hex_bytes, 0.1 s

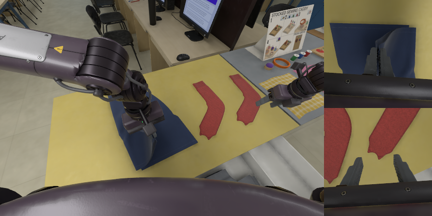R 448 440 326, -7 96 26, 100 9 -5, 55. L -36 411 175, 20 97 -14, -92 13 -37, 4. Base. Head 0 55. Camera 739, 0 82 57, 100 0 0

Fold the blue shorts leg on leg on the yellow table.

8008008008008008007F77FA7DA8387C37EB7F5FFF800800800800800
